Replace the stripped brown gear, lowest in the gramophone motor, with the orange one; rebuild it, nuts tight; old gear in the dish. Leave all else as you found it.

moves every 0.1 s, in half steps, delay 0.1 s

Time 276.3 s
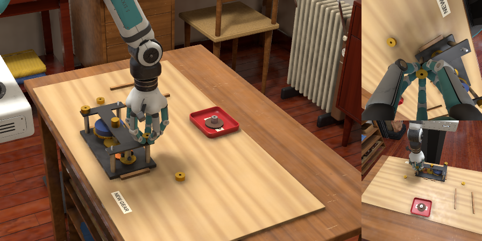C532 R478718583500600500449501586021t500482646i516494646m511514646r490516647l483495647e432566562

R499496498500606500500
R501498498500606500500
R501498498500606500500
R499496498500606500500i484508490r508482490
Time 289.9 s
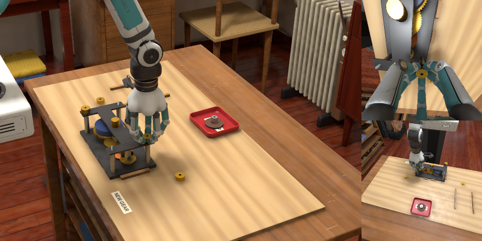C532 R477718583500600500590500457021t500482646i517495646m511515646r490514646l483494646e432566562

R501496498500606500500
R501496498500606500500
R501498498500606500500
R501498498500606500500
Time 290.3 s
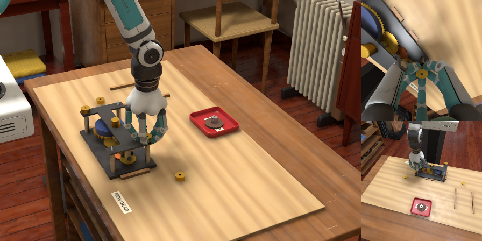C532 R478718583499600500533500406021t500482646i517495646m511515646r490515646l483494646e432566562

R501496498500608500500
R501496498498608499500
R501498498499606498500
R501498498501596498500
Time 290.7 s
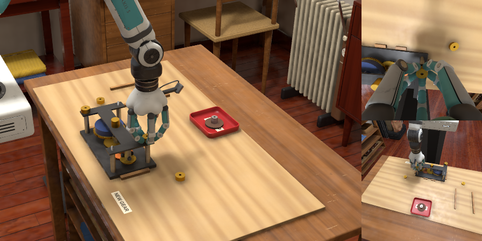C532 R478718583500600500456500410021t500482646i517494646m512515646r491515646l483495646e432566562

R501496498500582500500i482507489m488488491l517503490
R499496498500552500500i483509489m487489491r506482489l517500490
R499496498500522500500i485512490m486491492r504481490l519496491
Ri486514490r503480490l519494491
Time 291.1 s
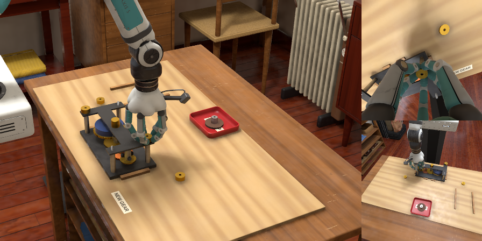C532 R478718583500600500419500442020t500483646i514490646m513513645r494517646l482499646e432566562

Ri487515490m485492492r502479490
Rm485493492r502479490l520493490
hold
Ri487516490r502478489l520493490
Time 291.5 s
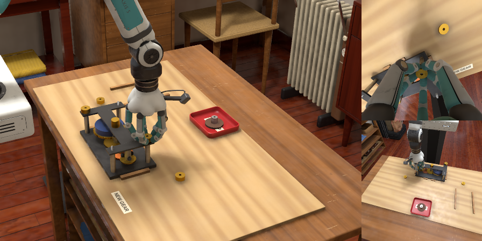C532 R478718583500600500418500442020t500482646i515491646m511514645r493517646l482497646e432566562

hold
R499494498i487517489r501478489
hold
hold
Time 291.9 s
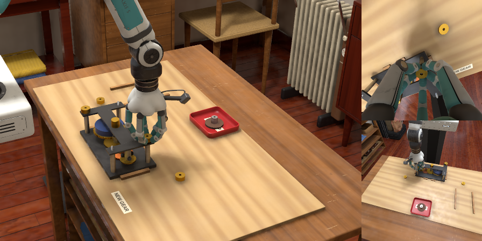C532 R478718583500600500418500442020t500482646i515493646m510515645r491516647l483494646e432566562

R498494499500496500500t500508496i490508494m493494496r504486493l513500494
R498494499500490500500t500502499i498502499m499498499r501496499l503500499
Rt500499500i500499500m501500500r500501500l500501500
Ri500499500l499500500
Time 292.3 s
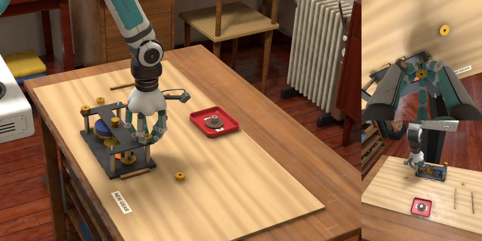C532 R478718583500600500421500438022t500481647i516493646m510516646r491517647l482493647e432566562

Rt500500499i500500499m501500499
Rt500500499i501500499m501501499r499500499l499500499
Rt500497499i503499499m502503499r498503499l497499499
Rt500492499i508499499m505507500r494506499l494498499
Rt500493500i508499500m505506501r494505500l494498500
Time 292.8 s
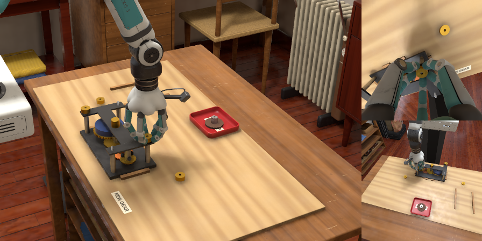C532 R478717583500600500421500439025t500480646i518492646m511517645r490518647l481493647e432566562

Rt500496501i506500501m503503502r495502501
R499490498500490500500m501500501
R499474498500472500500r499499500
R498462499500448500500
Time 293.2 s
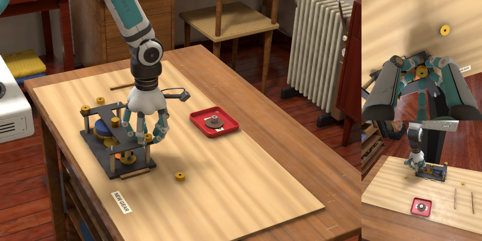C532 R478717583500600500423500436039t500473647i526491646m516522647r484523647l475491646e431566562

R495458505500424500500
R487462523502406501500
R473470551502400501500
R460480576500400500500
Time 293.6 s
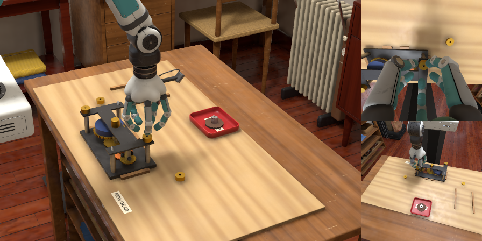C532 R476709585500600500465500406038t500473647i526491647m516522646r484522646l475491646e425561561

R453490591500400500500
R452498596500400500500
R450502596502400501500
R450506596501400502500
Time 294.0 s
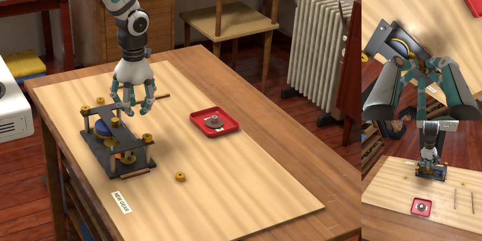C532 R467706604500600499538499408038t500473647i526491647m516522646r484522646l475491646e420561568

R450510596501400502500
R449512598502400501500
R450514596502400501500
R450518594502400501500
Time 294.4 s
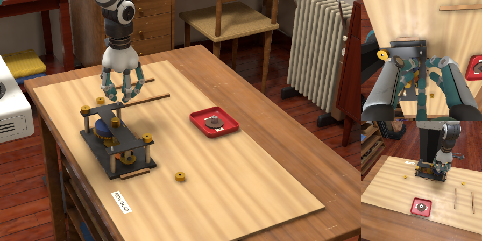C532 R456709625500600499591500459038t500473647i526491647m516522646r484522646l475491646e416564579

R452522594502402501500
R452524594502402501500
R453528593501400502500
R454536589501400502500
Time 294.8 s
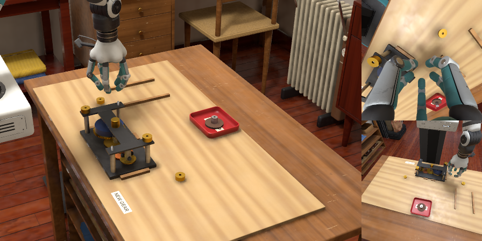C532 R446713647500600499595500531038t500473647i526491647m516522646r484522646l475491646e413571592

R456546581502402501500
R465548565502416501500
R478544540502440501500
R491532516502466501500
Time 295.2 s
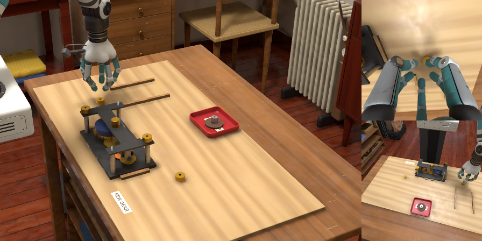C532 R437723664500600499552501585038t500473647i526491647m516522646r484522646l475491646e411582604

R497514503502486499500
hold
hold
hold
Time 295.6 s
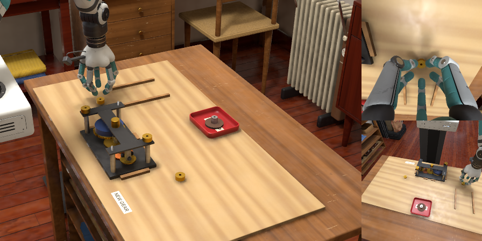C532 R436728667500600500538500593038t500473647i526491647m516522646r484522646l475491646e411586607

hold
hold
hold
R501498498
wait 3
R499512496
R499526496
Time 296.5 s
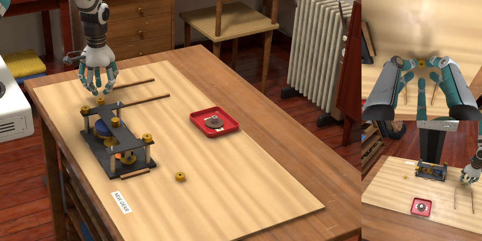C532 R436728667500600500538500592038t500473647i526491647m516522646r484522646l475491646e411586607

R499538496
R499540496
R499532496
R501518498500500500500
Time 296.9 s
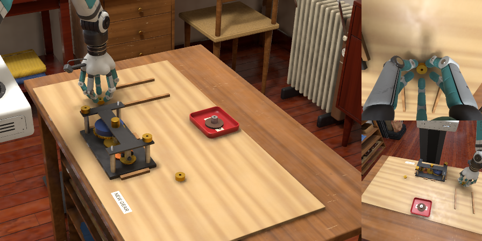C532 R436735667500600500538500592038t500473647i526491647m516522646r484522646l475491646e412590610

hold
R499500498
Rt500502500i499501500m499499500r501499500l501501500
Rt500506500i495502500m497496500r503496500l504502500
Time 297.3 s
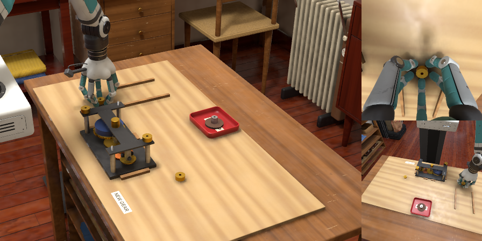C532 R436738667500600500538500592038t500473647i526491647m516522646r484522646l475491646e413592611

hold
Rt500506500i495502500m497496500r503496500l504501500
Rt500506500i495502500m497496500r503496500l504501500
Rt500506500i495502500m497496500r503496500l504501500
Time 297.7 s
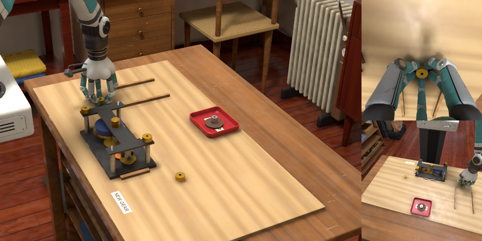C532 R436738667500600500538500592027t500480647i521493647m513518647r487518647l478493646e413592611

Rt500506500i495502500m497496500r503496500l504501500
Rt500500499i499500500m500499500r501500500l505502500
Rt500506497i493502497m496494497r504495497l505502498
R501500498t500515491i481506489m489484489r511484489l517505490
Rt500523487i472509481m483476481r517476481l526508482
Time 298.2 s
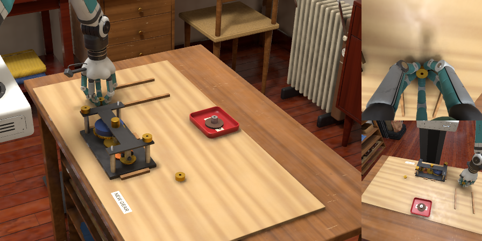C532 R436738666500600500538500592023t500482647i519494648m512516647r488516647l482494647e413592611

Ri472509481m483476481l525508482
Ri473508481m483477481
hold
Ri473506481
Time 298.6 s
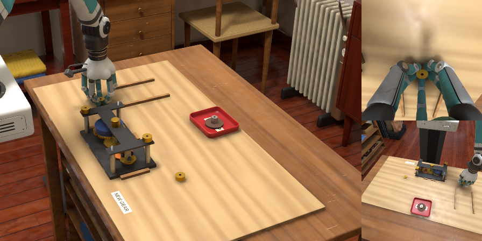C532 R436738667500600500538500592020t500484647i517496646m511515647r489515646l483495646e413593611

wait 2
R499486498
R499472496500496500500
R503456488500480500500
R510446480500460500500
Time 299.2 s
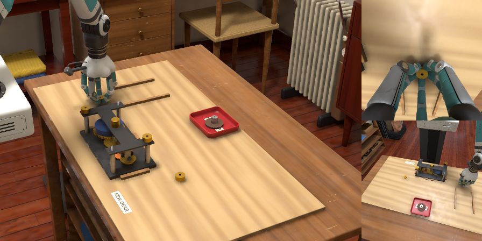C532 R436736666500600500538500592020t500484647i517496646m511515646r489515646l483495646e412591610

R515446469500434500500
R518452459500412500500t500523485i469508478m480474477r520474477l528509479
R521458456500404500500
R521462454500402500500
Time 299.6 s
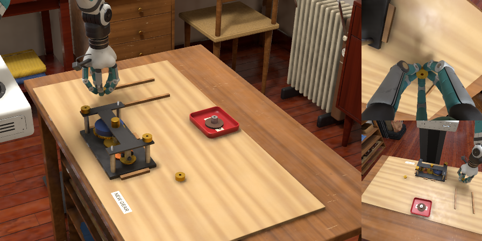C532 R439725660500600500492500600019t500484647i517496646m511515646r489515646l483495646e412582603

R521466454500402500500i469507478
R522468452500402500500
R522470452498404499500
R522472452498404499500
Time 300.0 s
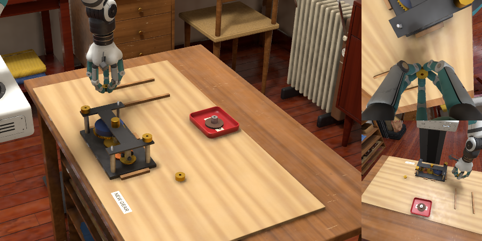C532 R444718651500600501428500569019t500484647i517496646m511515646r489515646l483495646e413574596

R523474450500406500500
R523474450500406500500
R523476450500406500500
R525482451500406500500
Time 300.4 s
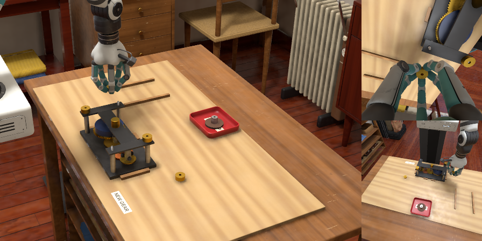C532 R449712641500600500400500506019t500484647i517496646m511515646r489515646l483495646e414569588

R525488449500408500500
R518496459498424499500
R509508476498446499500
R503510488500470500500
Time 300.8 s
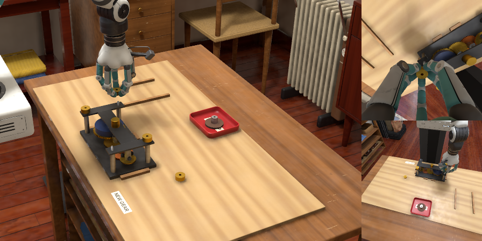C532 R454710631500600500416500445019t500484647i517496646m511515646r489515646l483495646e416566583

Rm479475477r520475477
hold
hold
R500506500
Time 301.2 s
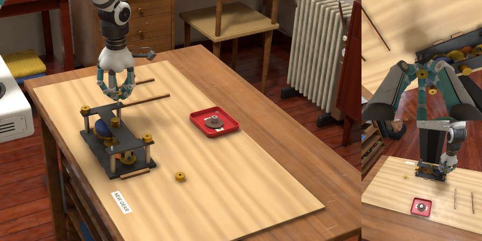C532 R454712630500600500425500434019t500484647i517496646m511515646r489515646l483495646e417567583

R500516500
R498518499
R499514498
R499512498
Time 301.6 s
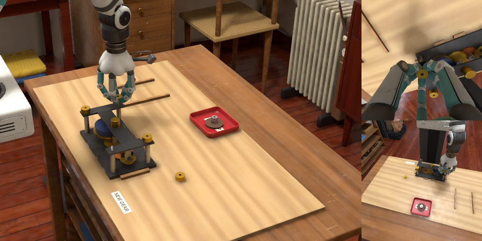C532 R454715630500600500424500434019t500484647i517496646m511515646r489515646l483495646e418568584

R501512498
R501506498
hold
hold
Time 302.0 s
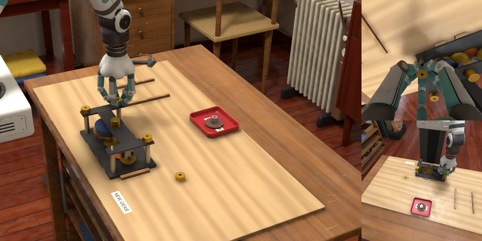C532 R454717630500600500424500435019t500484647i517496646m511515646r489515646l483495646e419570586

R499498498500526500500
R499498496500558500500
R499498496501582498500
R499498496501598498500
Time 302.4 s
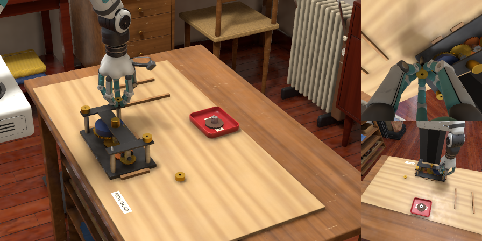C532 R454717630500600500409500458019t500484647i517496646m511515646r489515646l483495646e419570586

R499498496500606500500
R499498496500606500500
R499498496500606500500i469506478m478475476r521475477
R499498496500606500500
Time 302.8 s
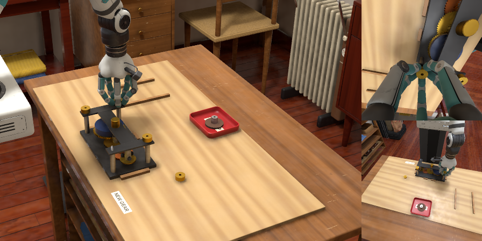C532 R454717630500600500406500533019t500484647i517495646m511515646r489515646l483495646e419570586

R499498496500608500500
R499498498500608500500
R497498497501606498500
R497498497501606498500
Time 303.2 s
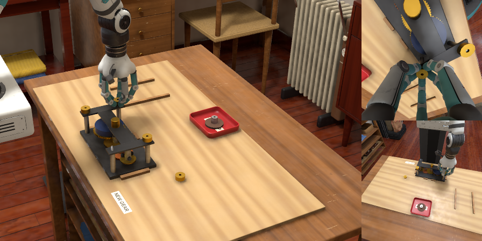C532 R454717630500600499458500591019t500484647i517495646m511515646r490515646l483495646e419570586

R499498498500606500500
R499498498500606500500
R499498498500608500500
R499498498500608500500
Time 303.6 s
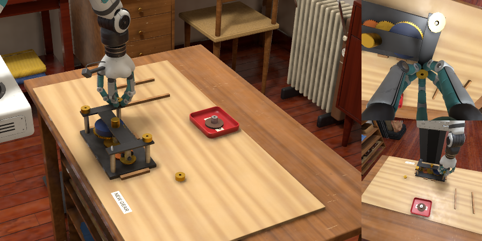C532 R454717630500600499535501594019t500484647i517495646m511515646r490515646l483495646e419570586

R499498498500606500500t501522486i469508478m477476477r520474477
R498498499501606498500
R498498499501606498500
R499498498500608500500
